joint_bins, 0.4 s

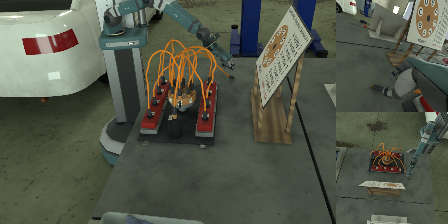R joints -56 61 62 14 27, 472 657 931, -14 27 -95, 82 57 4, 16, tips 15 25 124, 15 69 125, 7 43 74. Torso joints 664. Base. Camera 1983 341 1660, -84 -2 -55, 2 100 -7

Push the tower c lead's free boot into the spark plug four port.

124 149 104 136 135 43 128 128 128 128 128 128 128 128 128 128 128 128 128
